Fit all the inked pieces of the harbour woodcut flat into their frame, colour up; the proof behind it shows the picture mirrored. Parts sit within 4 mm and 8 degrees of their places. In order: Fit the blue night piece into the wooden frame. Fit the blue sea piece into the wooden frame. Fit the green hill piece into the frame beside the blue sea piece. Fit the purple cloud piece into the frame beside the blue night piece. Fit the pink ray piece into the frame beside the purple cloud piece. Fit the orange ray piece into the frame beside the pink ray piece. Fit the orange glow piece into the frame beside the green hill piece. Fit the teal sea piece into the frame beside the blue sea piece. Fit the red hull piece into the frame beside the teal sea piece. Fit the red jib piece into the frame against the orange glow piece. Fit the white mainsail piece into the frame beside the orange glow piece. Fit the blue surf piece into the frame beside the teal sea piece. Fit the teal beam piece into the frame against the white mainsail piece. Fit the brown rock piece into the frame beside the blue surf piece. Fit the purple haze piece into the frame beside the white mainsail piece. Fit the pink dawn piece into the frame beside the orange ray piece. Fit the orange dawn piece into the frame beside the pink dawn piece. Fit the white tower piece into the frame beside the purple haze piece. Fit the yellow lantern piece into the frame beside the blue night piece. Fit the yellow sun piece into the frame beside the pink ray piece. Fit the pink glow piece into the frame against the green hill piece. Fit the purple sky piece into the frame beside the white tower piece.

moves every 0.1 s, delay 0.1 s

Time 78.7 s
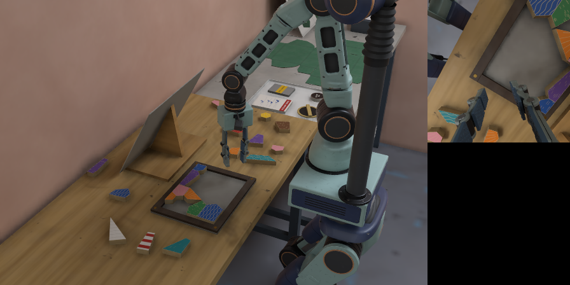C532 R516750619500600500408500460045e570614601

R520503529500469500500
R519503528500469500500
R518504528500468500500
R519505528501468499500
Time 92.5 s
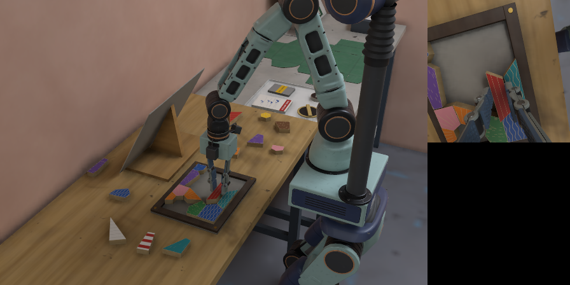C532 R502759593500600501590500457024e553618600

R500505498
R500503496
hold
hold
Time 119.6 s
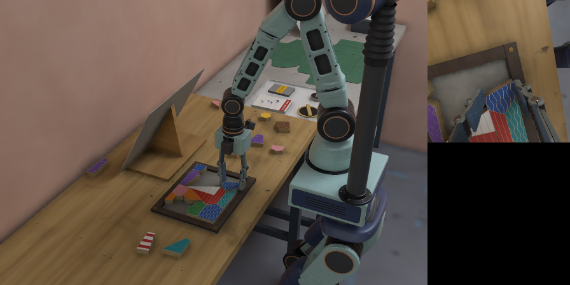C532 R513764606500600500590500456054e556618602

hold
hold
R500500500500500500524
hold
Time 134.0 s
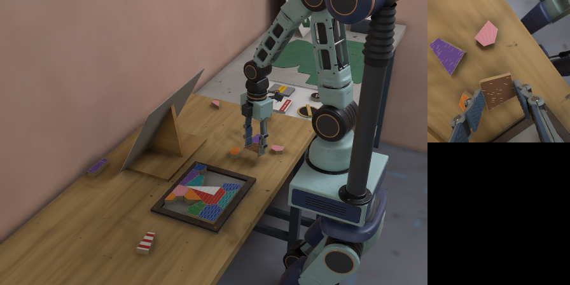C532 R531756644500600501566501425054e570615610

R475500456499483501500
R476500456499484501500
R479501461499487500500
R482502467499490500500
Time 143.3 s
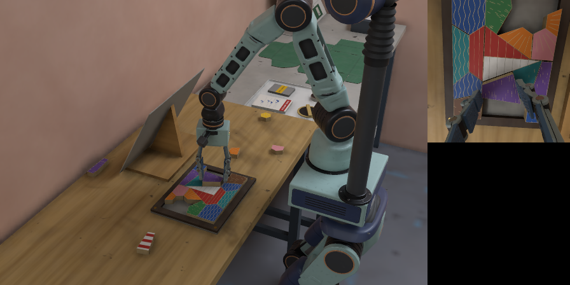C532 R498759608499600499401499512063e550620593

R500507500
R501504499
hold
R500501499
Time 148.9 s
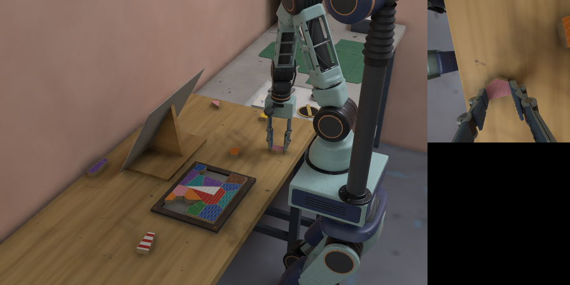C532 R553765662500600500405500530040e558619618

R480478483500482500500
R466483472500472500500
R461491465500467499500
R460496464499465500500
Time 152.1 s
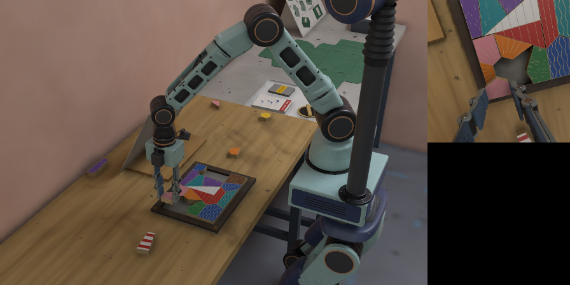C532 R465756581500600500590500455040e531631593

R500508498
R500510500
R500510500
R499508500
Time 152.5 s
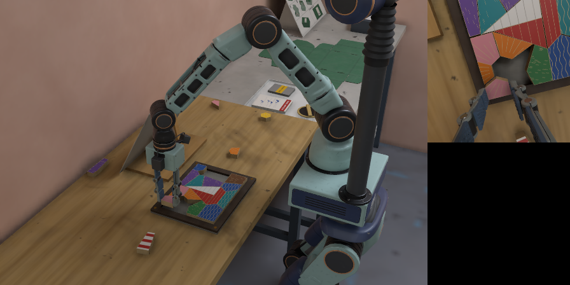C532 R465760580500600501590501456040e530632592

R498507500
R497506500
R498504500
hold
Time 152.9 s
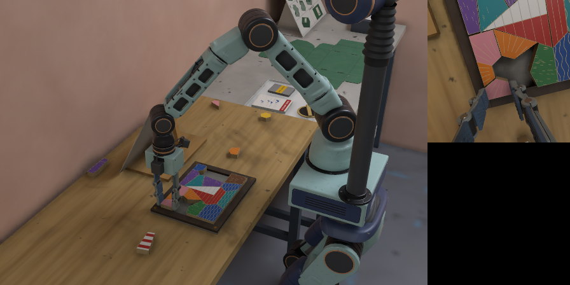C532 R464763580500600501590501456040e528634592

hold
R500500500500500500510
hold
hold
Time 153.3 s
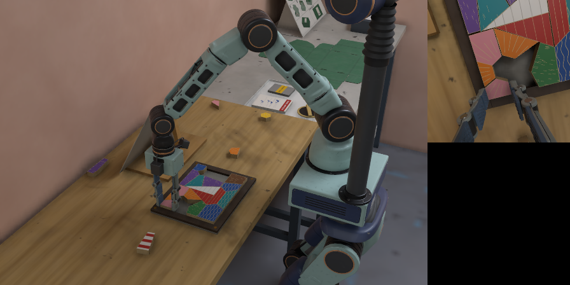C532 R464763580500600501590501456043e527634592

hold
R500498501
R501489502
R504480506500499500500
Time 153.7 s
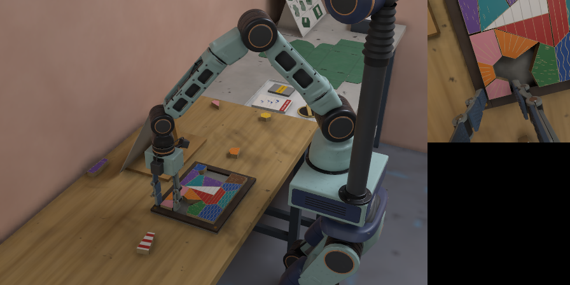C532 R464762581500600501590501456050e527634592

R514479519
R522482533499498500500
R527489540499497500500
R530494543500496499500
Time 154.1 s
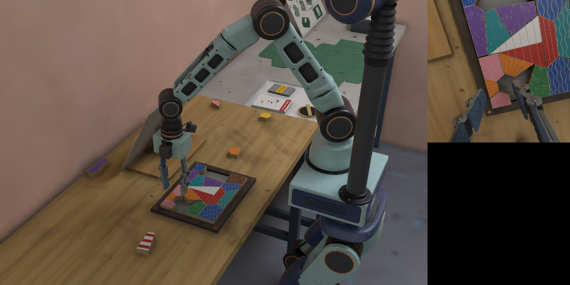C532 R471754591499600500591501458050e535628597

R530498543500496499500
R530499544500497499500
R531500544500497499500
R530500543501496499500
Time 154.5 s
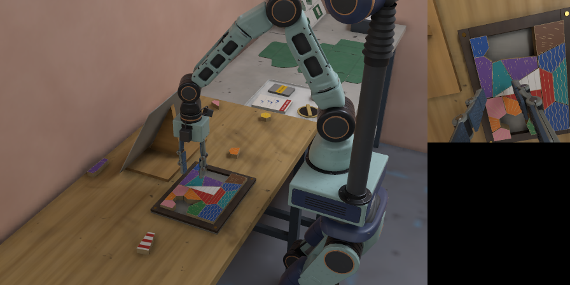C532 R484753610500600499593500464050e545623605

R529500542501496499500e515494508
R529500543500496500500
R530500543500497500500
R530500543500497499500
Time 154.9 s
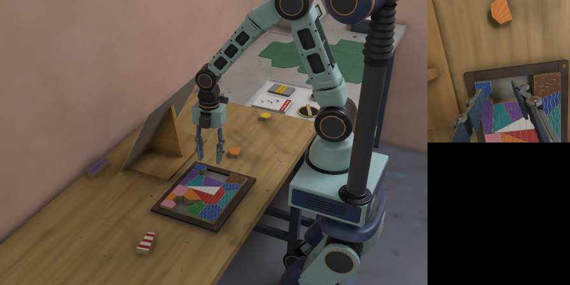C532 R496753630499600499595501469050e553620610

R530500543501497499500
R529502541501497499500
R525503535500497500500
R520504530500498500500
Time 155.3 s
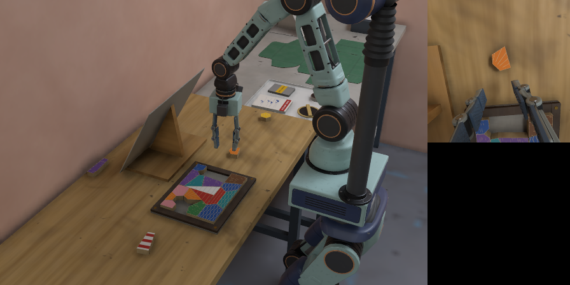C532 R509754648500600499597500474050e558619616

R514505522
R509506514501499499500
R504505506
hold
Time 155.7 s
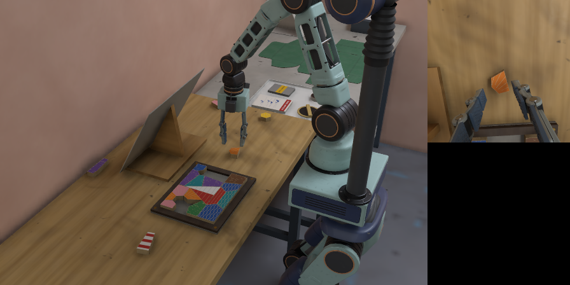C532 R515756657500600499597500476050e559620621

hold
hold
R500506499
R501512499
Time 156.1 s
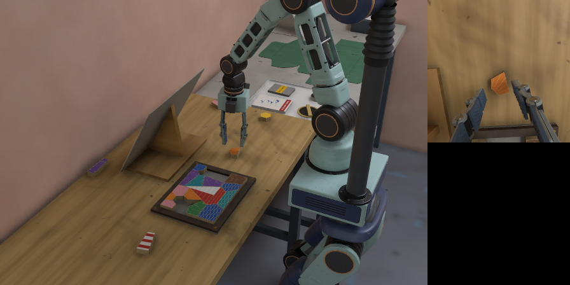C532 R515757657500600500597500476050e558620621

R500515499
R500514499
R500512500
R500510500
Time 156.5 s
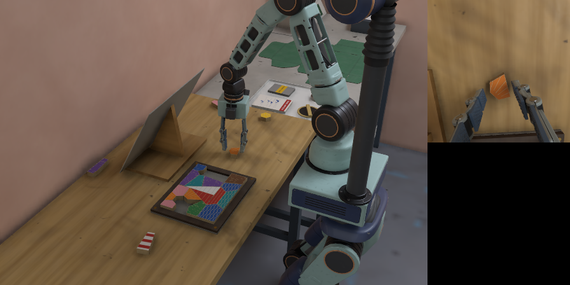C532 R515763656501600500597499476050e555622624

R500506500
hold
hold
R500500500500499501478
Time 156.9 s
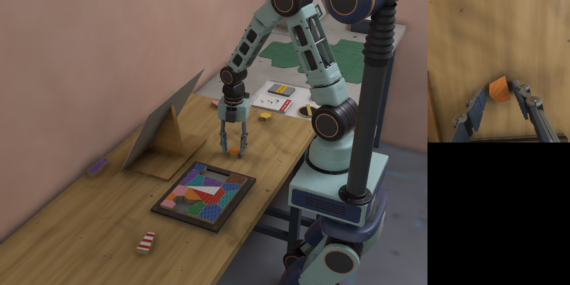C532 R515765656500600500597500476050e553623625

hold
R501500500500500500500
R500500500
hold
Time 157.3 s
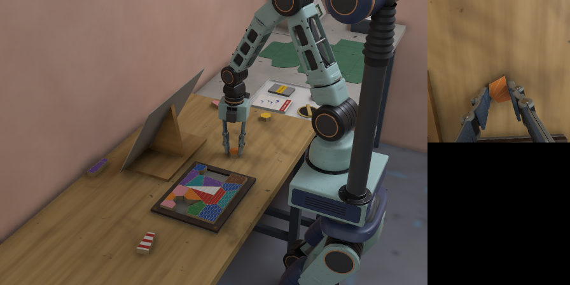C532 R515765656500600500597500476033e553623625

hold
R500498500500501500494
R499488498500503500500
R496478492500506500500
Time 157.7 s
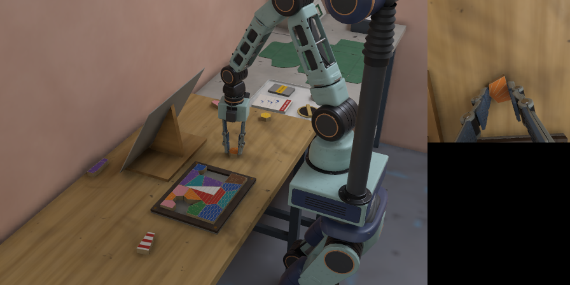C532 R515764656500600500597500475033e553623625

R487478476500515500500
R478484459500524499500
R473491449500530499500
R472496447500534500500
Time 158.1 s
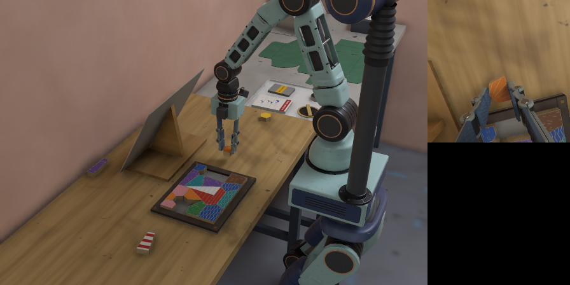C532 R508756643500600500586500450033e557619616

R473499450499535500500
R473500451499536500500
R474500453499535500500
R475500452499535501500
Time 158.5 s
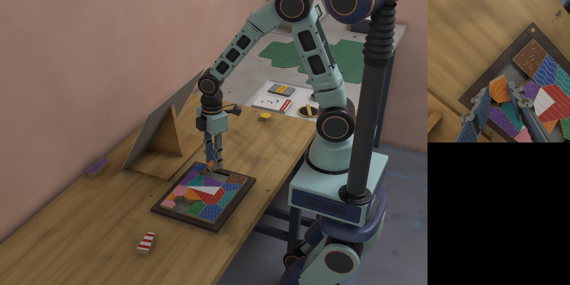C532 R497755621501600500549500413033e552619606

R474500451500536501500e488505475
R474501451500536501500e486506473
R474501450500534501500e486507473
R474500451499532501500e487509474
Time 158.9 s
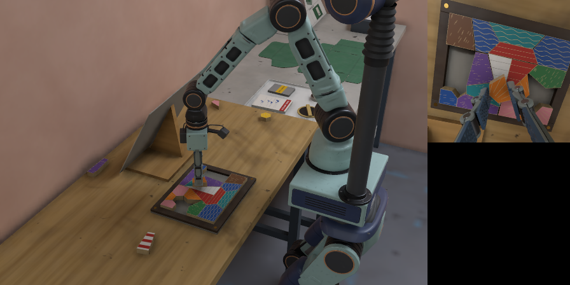C532 R486755599500600500497500400033e546622595

R476501457499527501500
R481502465500521501500
R486502474500515501500
R491502482499509501500
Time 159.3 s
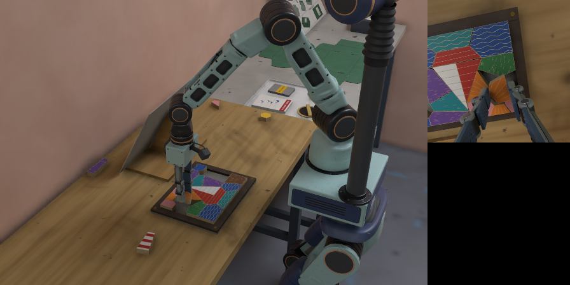C532 R476756581499600500460500408033e541626584

R495501492
R499500498500501500500
R500500500500500500500
hold
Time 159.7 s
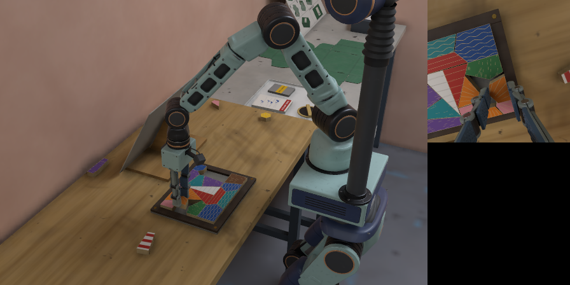C532 R475756577499600500455499411033e539627582

hold
R500502501
R500505502500499500500
R500508502
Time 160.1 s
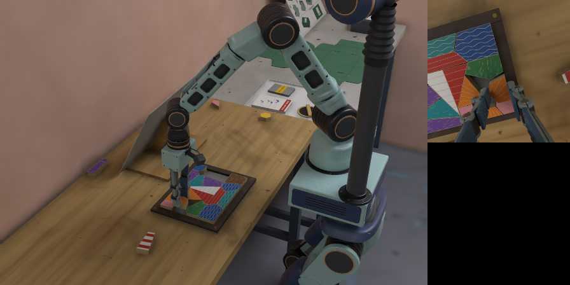C532 R474757578499600499456499410033e539627582

R500510500
R500510499
R500509500
R500508500
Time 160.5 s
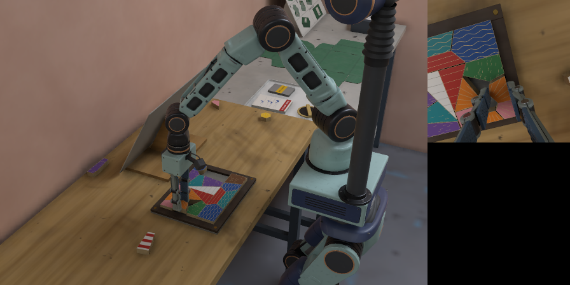C532 R474761578499600500456499410033e537629581

R499507499
hold
hold
R500500500
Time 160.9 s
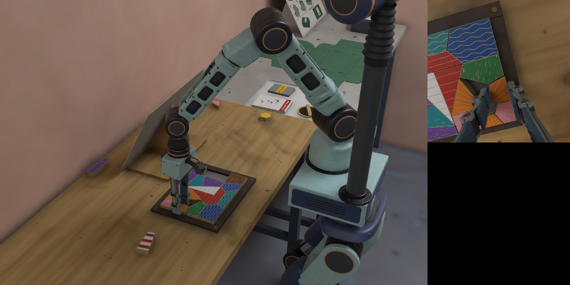C532 R474763577499600499456499410033e535630581

hold
R500500500500500500520
hold
hold
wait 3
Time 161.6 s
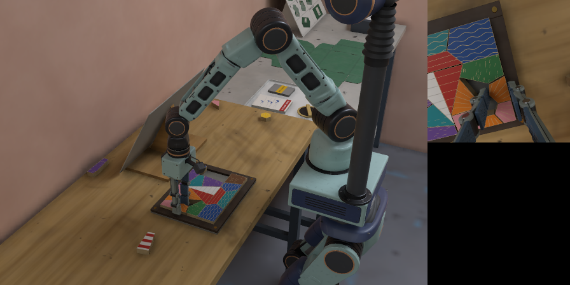C532 R474763577499600499456499410041e535630581

hold
hold
R500499499
R499490498
R497481495500499500500
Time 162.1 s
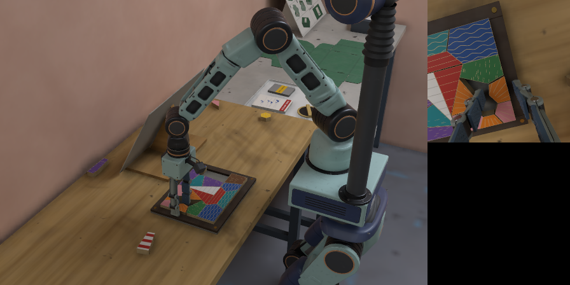C532 R474763577499600499456499410053e535630581

R489479484500497500500
R480482471500495499500
R475490463500493499500
R473496461500492500500
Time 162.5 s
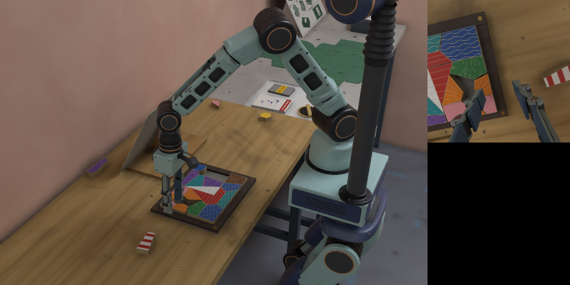C532 R468754568499600499461499408053e537629579

R473500460500493500500
R474502462500494500500
R478503467500494500500
R482504474500495500500
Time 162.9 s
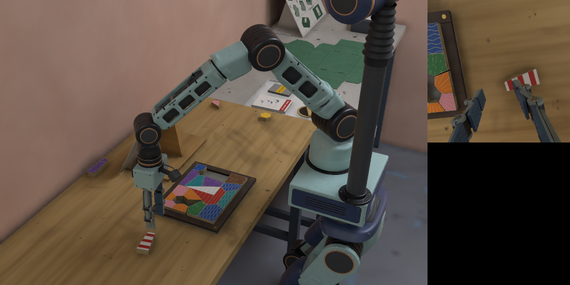C532 R457754551500600500471500404053e529638572

R488506482
R493507490500499501500
R497504495
hold
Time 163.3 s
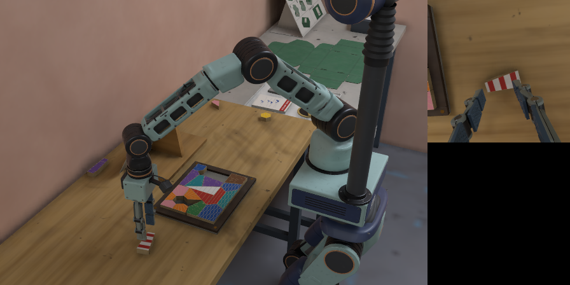C532 R452756544500600501475501403053e525644568

hold
hold
R500503499500500500533
R500507497
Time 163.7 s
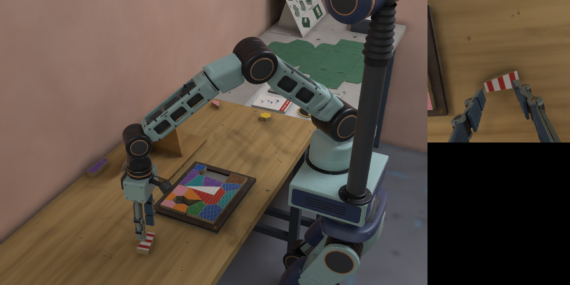C532 R452757544500600500475500403053e525644567

R500509496500499500500
R500510496
R500510498
R500510499
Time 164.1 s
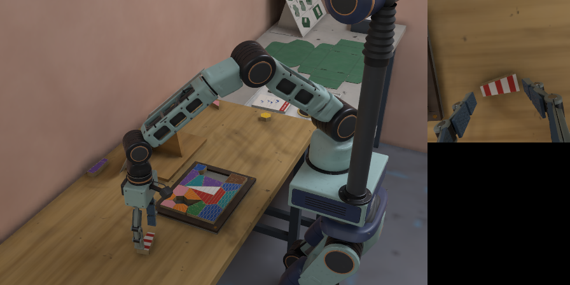C532 R452761542500600500476500403086e524646566

R500509500
R500508500
R500505500
hold
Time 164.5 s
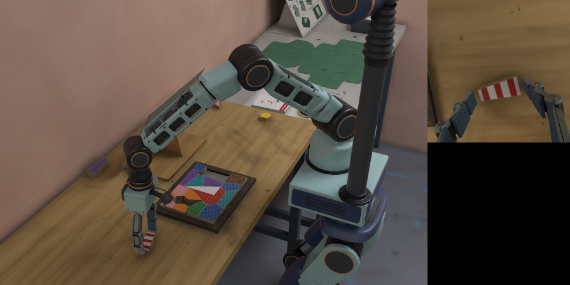C532 R452764542500600500476500403086e522648566

hold
R500500500500500500479
hold
hold
hold
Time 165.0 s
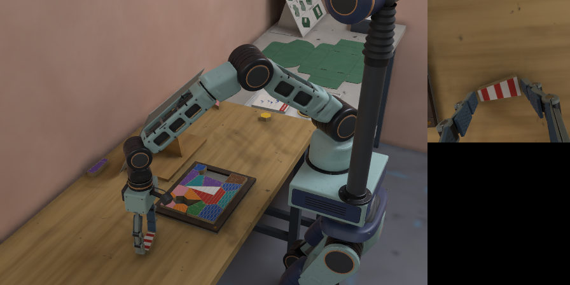C532 R452765542500600500476500403076e522648566

hold
hold
R501498500500500500494
R502489502500499500500
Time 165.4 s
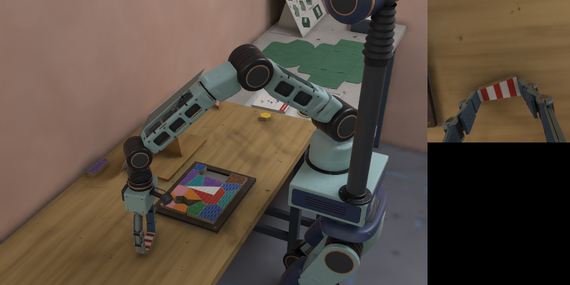C532 R452764542500600500476500403070e522648566

R504480506500496500500
R513479521500489500500
R524485536500483500500
R530491545499478499500
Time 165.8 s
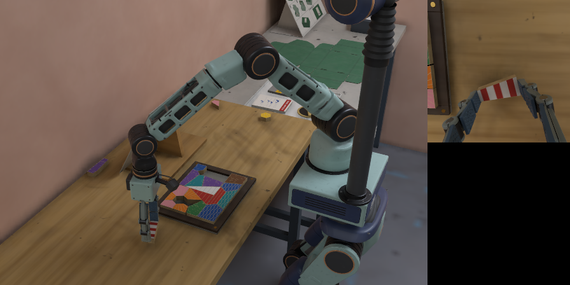C532 R457757549499600500487500401070e526642569

R532495549500475499500
R533498550501473499500e520478527
R534499550501472499500e520481526
R533500549501471499500e519483527
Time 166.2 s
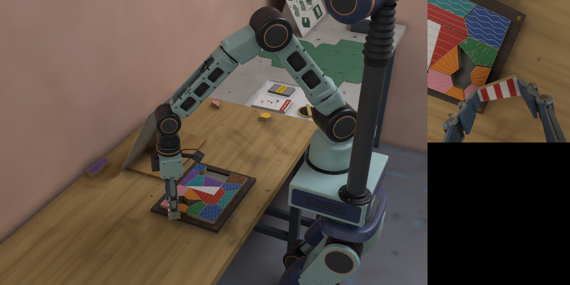C532 R471755570499600500526500403070e535630583

R533500550500471499500e519485527
R533499549500472499500
R533500549501472499500
R531500547501474499500
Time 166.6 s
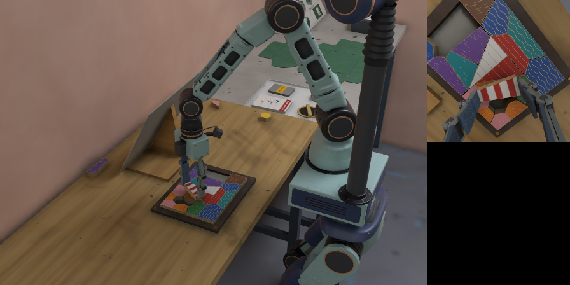C532 R485755593499600500565501424070e544623595

R529500544500477499500
R526500539500481500500
R521501531501486500500
R515502522501490499500
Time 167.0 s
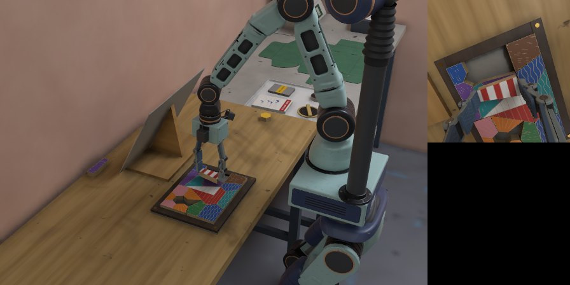C532 R497756611498600499586501449070e553619604

R509502514501494499500
R505501507501497500500
R501500502
R500500500500500500500
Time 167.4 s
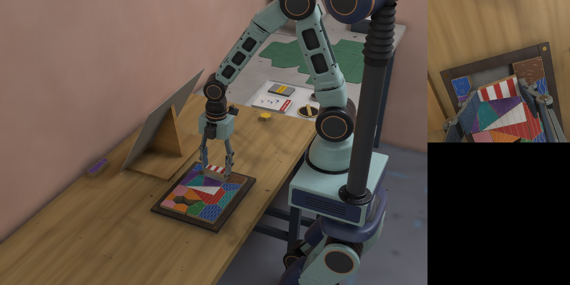C532 R500756617499600500590501456070e555618606

hold
hold
R499502500
R499505500
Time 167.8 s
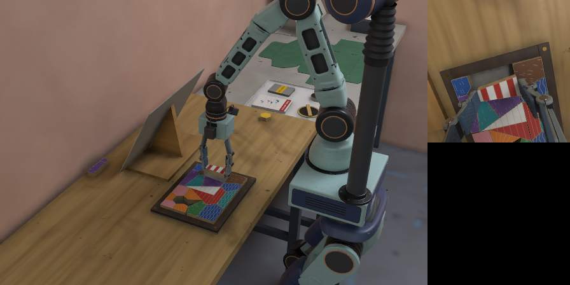C532 R500757617499600500590501456070e555618606

R499508500
R500510500
R501510500
R500508500
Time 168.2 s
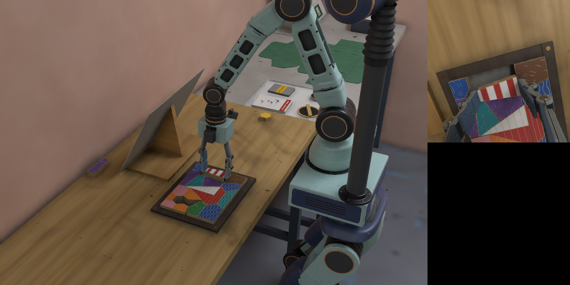C532 R500760617499600500590501456070e552620607

R500505498
R499503497
hold
hold
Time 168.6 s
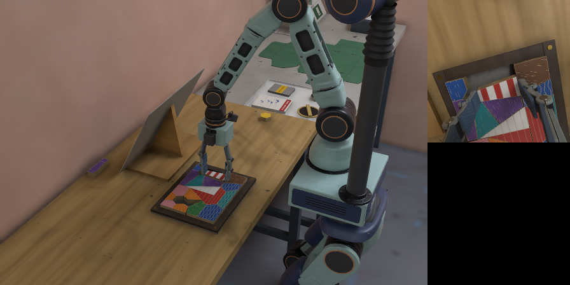C532 R500762616500600500590501456070e550621608

hold
R499501499
R499501498
hold
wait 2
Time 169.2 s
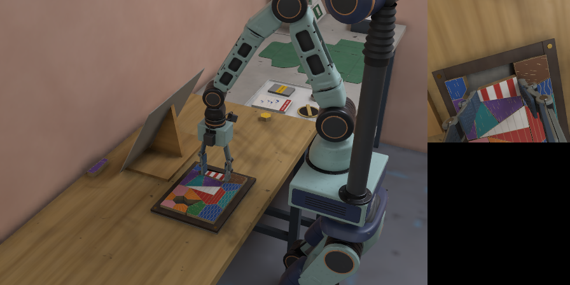C532 R500762616499600500590501456070e550621607

R500501500500500500510
R500501500500500500506
hold
hold
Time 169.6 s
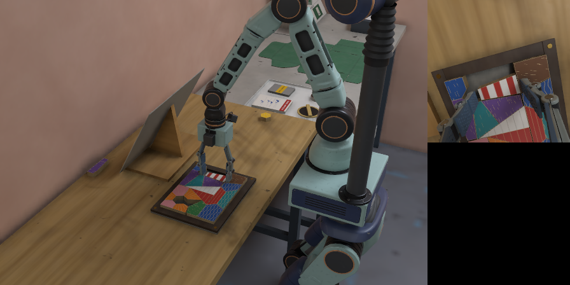C532 R500762616499600500590501456078e549621607

hold
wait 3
R500499502498500497500
R500498504496500493500
R500501503
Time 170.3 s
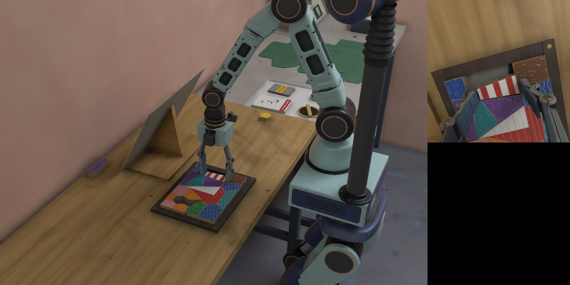C532 R500762616501600499590499456076e549621608

R500504500499500498500
R502503499
R502501499
R502500499
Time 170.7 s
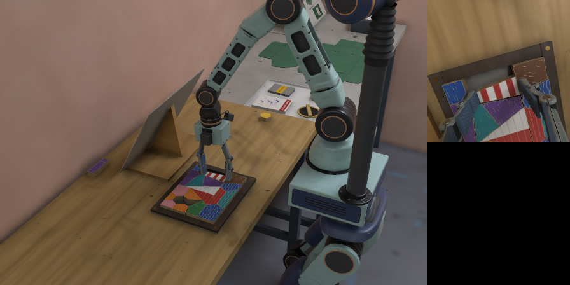C532 R500763617506600496589493456076e546623610

R502500498
hold
hold
R500499501
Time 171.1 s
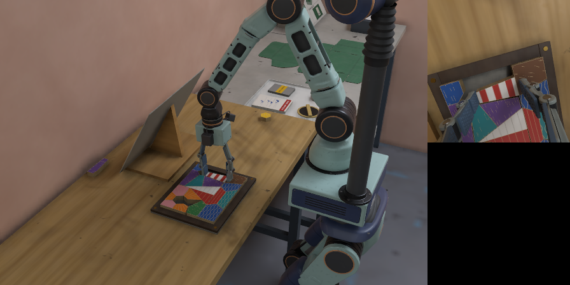C532 R501763616506600496589493456076e547622610

R499497502
R499495502501500502500
R500495502502500503500
R501497501
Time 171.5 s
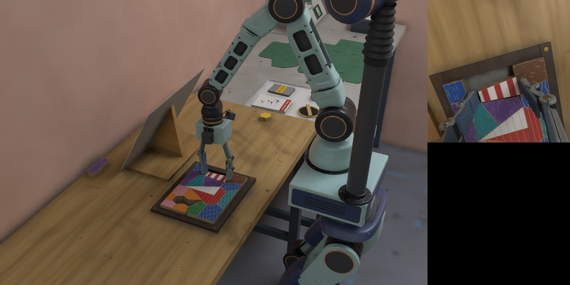C532 R501761617504600497590495456076e548622609

hold
hold
hold
R501499503500498501464
